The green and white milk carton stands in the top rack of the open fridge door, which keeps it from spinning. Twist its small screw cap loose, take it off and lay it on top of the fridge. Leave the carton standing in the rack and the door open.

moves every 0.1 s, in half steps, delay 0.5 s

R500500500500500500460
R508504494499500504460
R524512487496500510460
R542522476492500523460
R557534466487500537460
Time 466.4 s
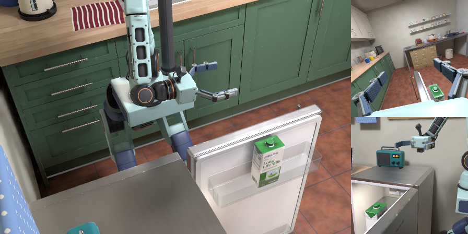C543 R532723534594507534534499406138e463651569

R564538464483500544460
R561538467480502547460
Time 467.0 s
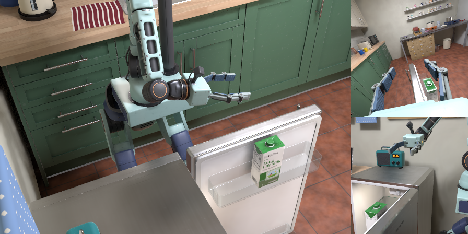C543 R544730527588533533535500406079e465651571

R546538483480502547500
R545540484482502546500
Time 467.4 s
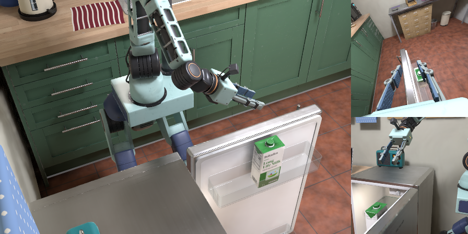C543 R556738522570566527535500406050e468651571

R531562502482502546500
R521572506482502546500
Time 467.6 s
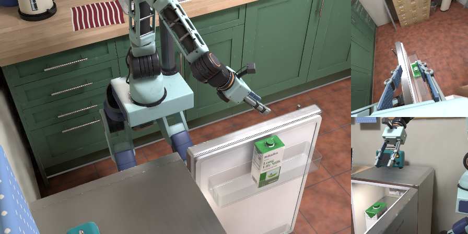C543 R561742520557579522535500406050e470652568

R512574508481500540500
R504572507485500533500
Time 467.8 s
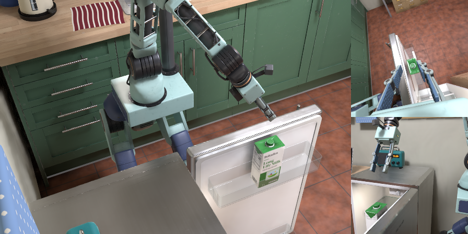C543 R566747519542589516535501406050e475653563

R500556503492502520500
R501538501
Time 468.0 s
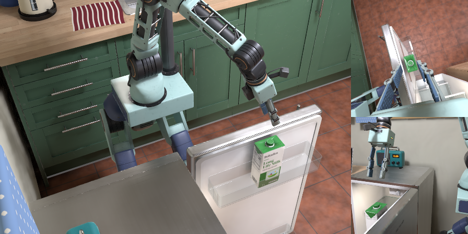C543 R569753519525596510535501406050e482656558

R499520501499500501500
R497508500
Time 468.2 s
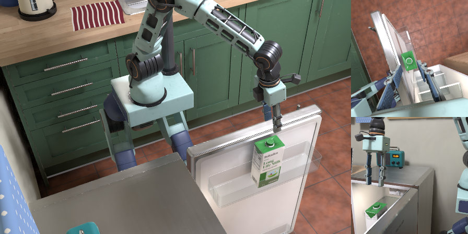C543 R571762521510599504535500406050e491660555

hold
hold
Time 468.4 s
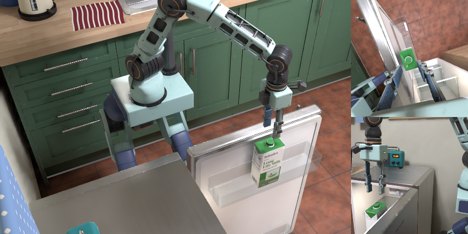C543 R571769521501600501535500406050e497663553

R501500501500500500490
R503506503
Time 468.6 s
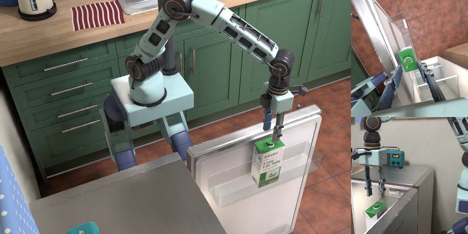C543 R571771521500600500535500406050e498663553

R503514506
R503526506
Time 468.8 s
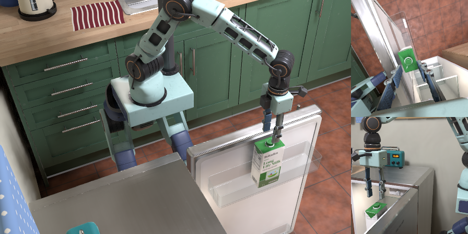C543 R571771521500600500535500406050e498663553

R502534504
R501532501
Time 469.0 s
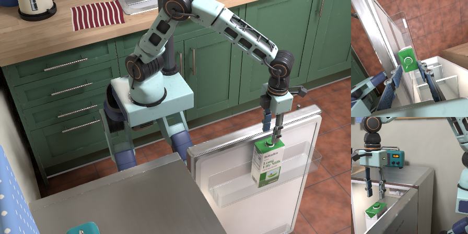C543 R571771521500600500535500406047e498663553

R500526500
R500518500
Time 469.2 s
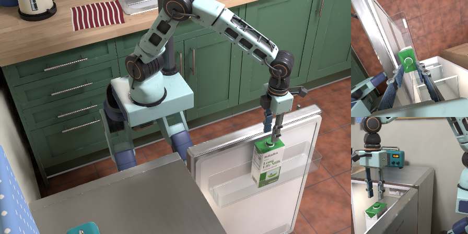C543 R572773522500600500535500406040e499664553

R500510500
R500504500
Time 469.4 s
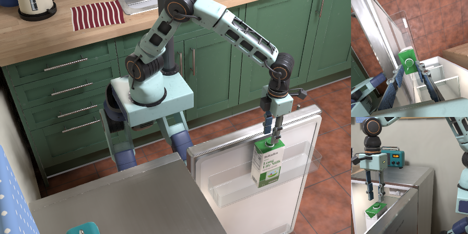C543 R572776522500600500535500406040e500665552

hold
hold
